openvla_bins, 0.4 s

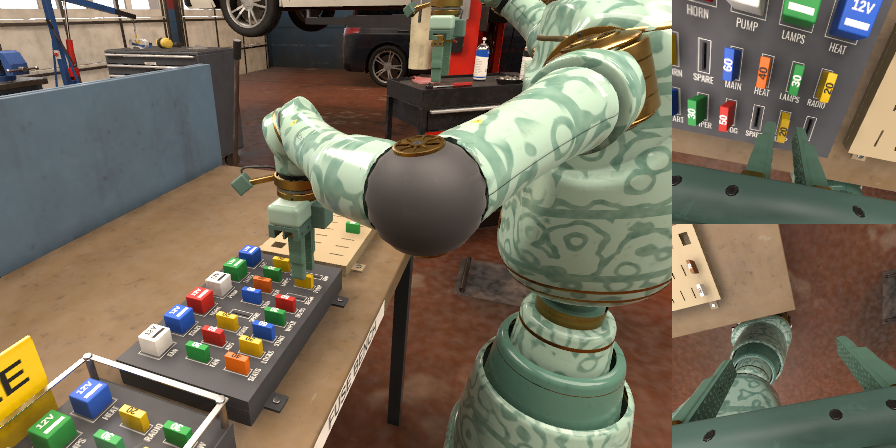R 240 -347 1014, 1 90 43, 36 -41 84, 110. L -50 65 678, 1 90 43, 36 -41 84, 20. Base. Camera 427, -1 -90 -43

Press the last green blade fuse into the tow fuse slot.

128 128 128 128 128 128 255 142 93 153 128 128 128 46 128 128 128
